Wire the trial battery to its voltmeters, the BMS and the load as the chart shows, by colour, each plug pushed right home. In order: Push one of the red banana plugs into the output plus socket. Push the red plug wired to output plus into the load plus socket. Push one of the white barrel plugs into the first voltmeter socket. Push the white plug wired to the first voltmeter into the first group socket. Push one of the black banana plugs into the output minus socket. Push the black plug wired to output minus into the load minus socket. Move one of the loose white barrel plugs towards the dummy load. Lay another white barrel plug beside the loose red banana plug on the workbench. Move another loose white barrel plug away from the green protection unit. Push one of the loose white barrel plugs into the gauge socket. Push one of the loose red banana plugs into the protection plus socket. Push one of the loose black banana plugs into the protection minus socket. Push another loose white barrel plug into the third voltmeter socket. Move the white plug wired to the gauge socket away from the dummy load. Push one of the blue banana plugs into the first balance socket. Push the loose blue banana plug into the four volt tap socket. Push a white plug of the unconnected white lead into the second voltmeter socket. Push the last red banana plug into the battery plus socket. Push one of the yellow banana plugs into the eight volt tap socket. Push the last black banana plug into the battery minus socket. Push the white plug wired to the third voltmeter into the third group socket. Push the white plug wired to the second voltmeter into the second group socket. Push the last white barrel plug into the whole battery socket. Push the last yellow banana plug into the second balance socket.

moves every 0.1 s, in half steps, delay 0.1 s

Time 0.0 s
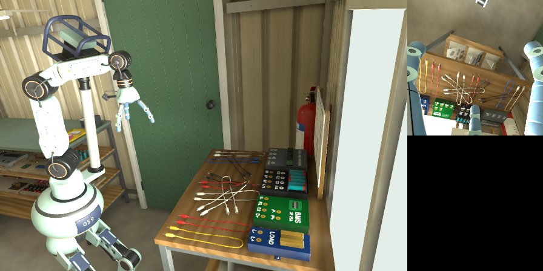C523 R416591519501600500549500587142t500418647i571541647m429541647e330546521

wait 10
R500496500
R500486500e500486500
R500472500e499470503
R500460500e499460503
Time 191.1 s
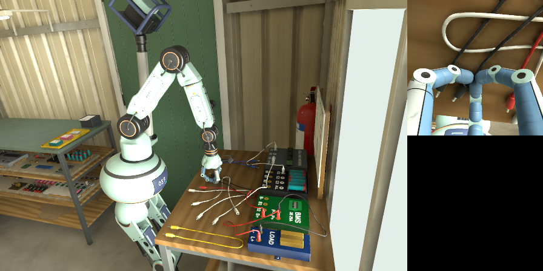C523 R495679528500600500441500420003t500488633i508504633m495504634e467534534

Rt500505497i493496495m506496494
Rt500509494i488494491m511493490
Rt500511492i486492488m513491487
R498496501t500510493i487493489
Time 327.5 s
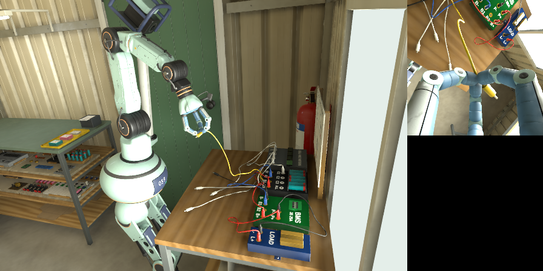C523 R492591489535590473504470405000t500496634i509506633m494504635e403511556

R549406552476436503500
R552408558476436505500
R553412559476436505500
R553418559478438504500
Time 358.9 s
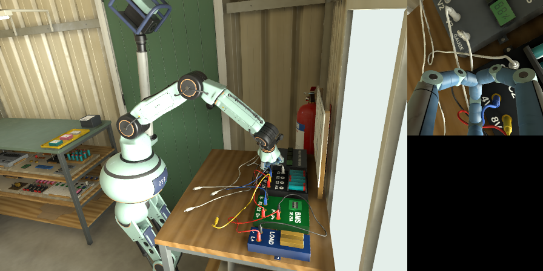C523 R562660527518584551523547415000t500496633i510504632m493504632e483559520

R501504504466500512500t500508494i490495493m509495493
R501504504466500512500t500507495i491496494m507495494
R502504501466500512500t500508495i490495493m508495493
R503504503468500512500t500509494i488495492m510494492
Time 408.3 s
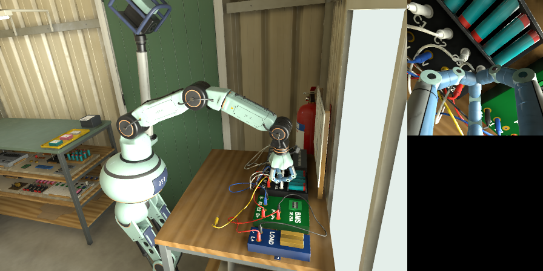C523 R566662493506599513500513401000t500494633i510504632m495503634e487569516

R501524498t500512492m515492488
R501528498i486493491m516491487
R501530498i486493491
hold
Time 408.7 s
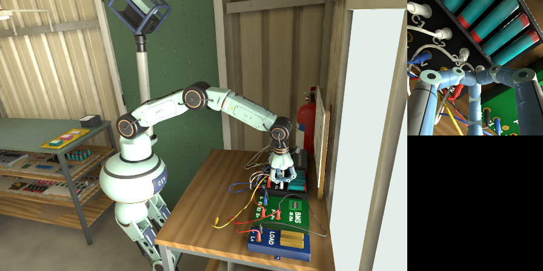C523 R566662493506599513501513401000t500494633i509504631m494502633e487570516

hold
R501522498t500510493i488495492m514493489
R499514498t500501497i495499497m504499495
R499506498t500490500i504504500m493505498
R501500498t500486502i507506502m488508500
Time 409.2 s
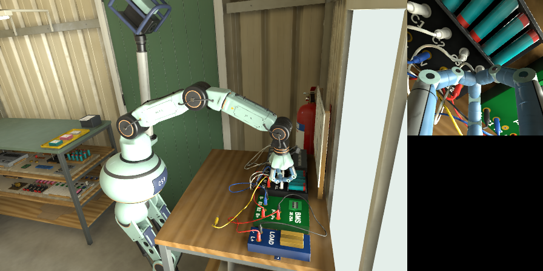C523 R566662493505599513500513401000t500493632i510503630m494502632e487570516

R502494499t500486502i508507503m488509501
R498488501t500494500m493505501
R496476499t500499499
R489464493499498498500i501500500m500499500
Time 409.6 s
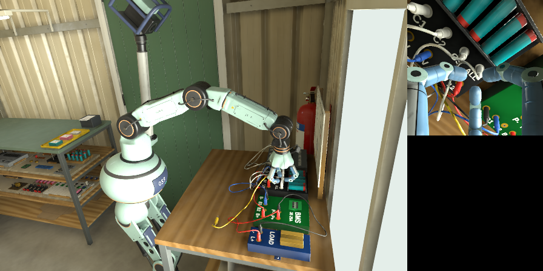C523 R566659493505599513500513401025t500479633i518510633m482511632e487568516

R467452481497488497500t500501500m501499500
R447444468497476497500i499499500
R439452464497458497500i499500500
R439468464494440495500
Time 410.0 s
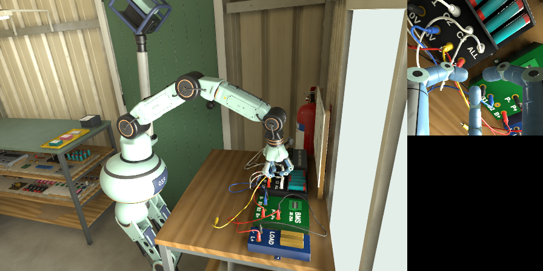C523 R556648486506599512520510402023t500480633i517510633m483510632e479556515

R440482466494432495500
R442486465494432495500
R444490466494434495500
R444492466494434495500
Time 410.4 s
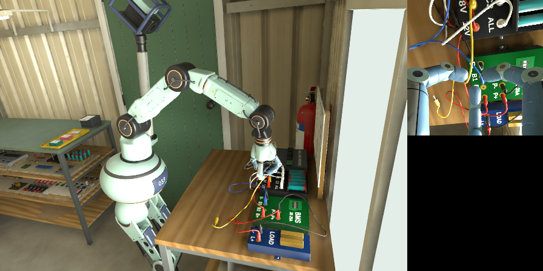C523 R545645479505599510560505420023t500480633i517510633m483510632e473549514

R444496466494432495500
R444498466495430497500
R445500468495432497500
R447500468495434497500
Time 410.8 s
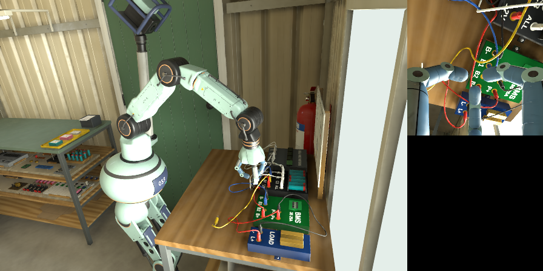C523 R532644472504600508592500461023t500480633i517510633m483510632e467543512

R449500467495432497500
R449502469495432497500
R450504471495432497500
R452504470495432497500
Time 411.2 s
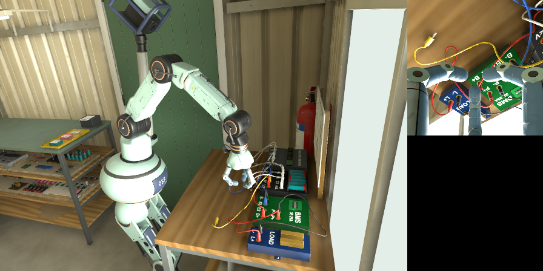C523 R519644464503600505598496518023t500480633i517510633m483510632e460538510

R452506470496432499500
R452508472496432499500
R454508472496430499500
R457508473496432499500
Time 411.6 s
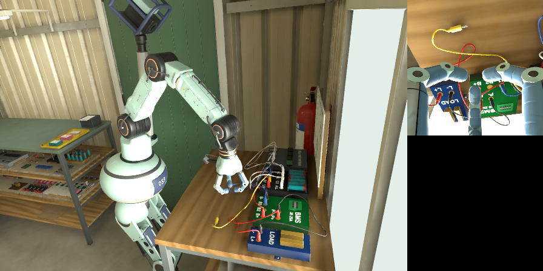C523 R509646457502600503576496565023t500480633i517510633m483510632e456536508

R459510475496432499500
R460512478496432501500
R463512480498432501500
R468514482498434501500
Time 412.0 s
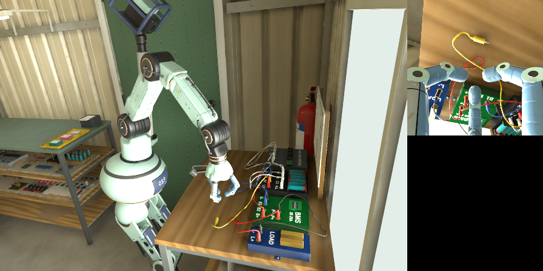C523 R500648452501600501534498594023t500480633i517510633m483510632e453536505

R477514484498438501500
R485514490498448501500
R490510495498464501500
R495506497498478501500
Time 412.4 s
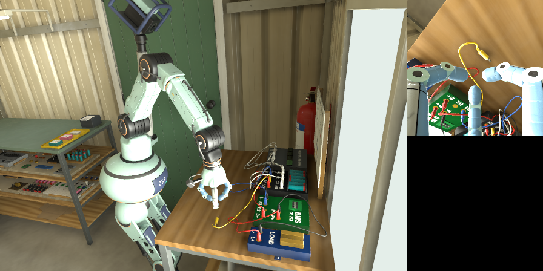C523 R496651450500600500495500600023t500480633i517510633m483510632e452536504

R500504500500490500500
hold
R500500500
hold
R500502500
R500516500
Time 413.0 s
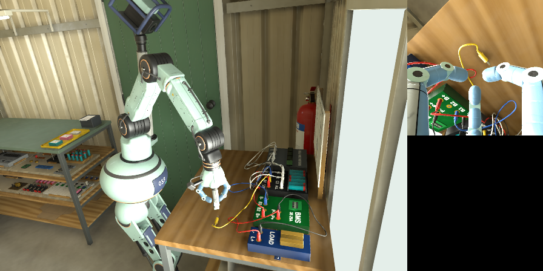C523 R496652450500600500491500600023t500480633i517510633m483510632e452536504

R499536498500498500500
R498558499
R497574497
R499576498498498499500
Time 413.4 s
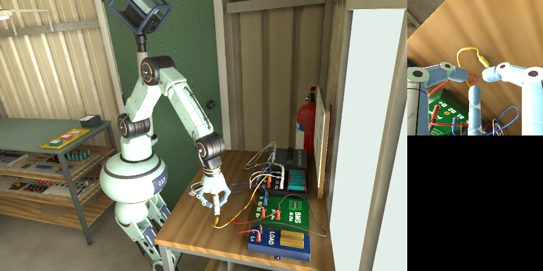C523 R496661449500600500490500599023t500480633i517510633m483510632e455542499

R499568498
R498554501
R498542501500500500500
R500530500
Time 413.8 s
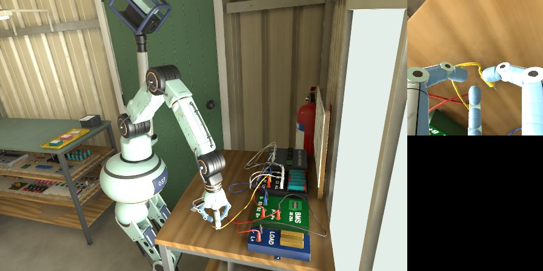C523 R495675449500600500489500599023t500480633i517510633m483510632e459549495

R500518500
hold
hold
R500500500
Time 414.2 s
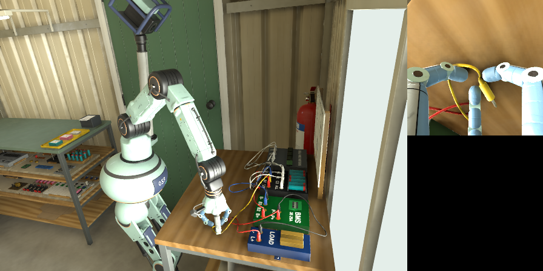C523 R495679449500600500489500599023t500480633i517510633m483510632e460550494

hold
Rt500505500i496497500m504498500
hold
Rt500505500i496497500m504498500
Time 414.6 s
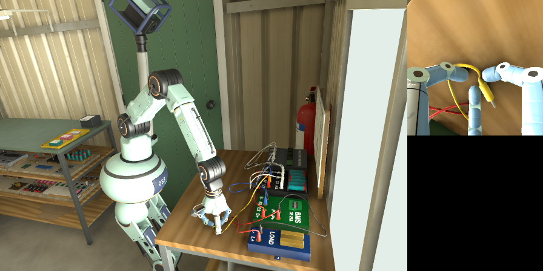C523 R495679449500600500489500599021t500481633i516510633m484509632e460550494

Rt500504500i495497500m504498500
Rt500504500i495497500m504498500
Rt500504500i495497499m504498500
Rt500505500i495497499m504498500
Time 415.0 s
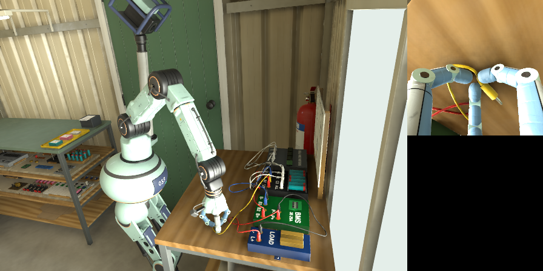C523 R495679449500600500489500599009t500488633i511506633m489506633e460550494

Rt500505500i495497499m504498500
Rt500505500i499500500m500500499
Rt500506499m500500499
Rt500506499
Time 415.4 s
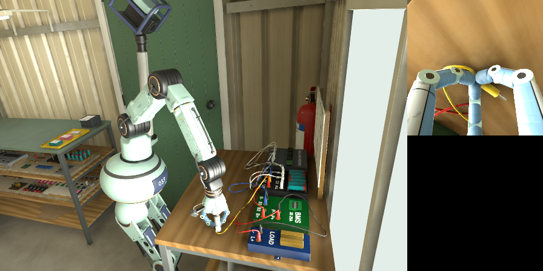C523 R495679449500600500489500599002t500493634i509505634m491505633e460550494

Rt500506499
Rt500504497i494495496m505497497
Rt500504496i493494495m506496496
Rt500504496i492493495m507496496
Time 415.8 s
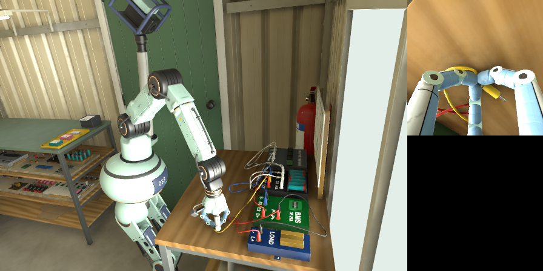C523 R495679449500600500489500599001t500496634i508507634m491505632e460550494

R500496500i493494495m505497497
R500488500
R500478500
R500466500
